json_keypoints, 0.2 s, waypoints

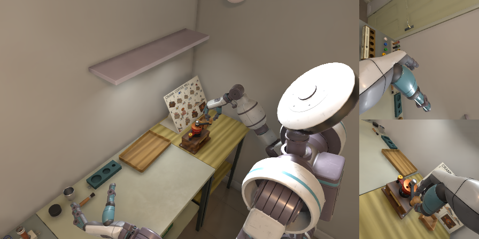R 609 -388 1010, 6 -1 -100, 89 45 5, 18, tips 20 36 153, 35 77 155, 9 72 152. L 540 543 1252, 88 -47 11, -47 -80 36, 119, tips 21 14 152, 30 -130 154, 6 -130 154. Base. Camera 38 754 2001, 46 -63 -63, -79 -62 4
{"right": {"points": [601.9, -386.9, 1130.2, 592.6, -396.3, 1009.4, 626.3, -379.4, 1011.4], "thumb": [20.3, 36.4, 153.1], "index": [34.6, 77.2, 155.2], "middle": [8.8, 71.9, 151.6]}, "left": {"points": [434.3, 598.8, 1238.5, 506.6, 486.6, 1276.4, 572.5, 598.5, 1226.9], "thumb": [21.4, 13.5, 151.9], "index": [29.9, -129.6, 153.6], "middle": [5.8, -130.1, 154.5]}, "base": [0.0, 0.0, 0.000]}

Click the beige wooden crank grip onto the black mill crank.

{"right": {"points": [627.0, -401.5, 1129.1, 625.6, -406.8, 1008.7, 644.2, -393.9, 1010.1], "thumb": [28.3, 51.4, 149.0], "index": [32.4, 67.2, 152.2], "middle": [8.8, 71.5, 151.5]}, "left": {"points": [435.1, 598.9, 1238.4, 507.3, 486.7, 1276.3, 573.2, 598.6, 1226.6]}, "base": [0.1, -0.1, 0.000]}
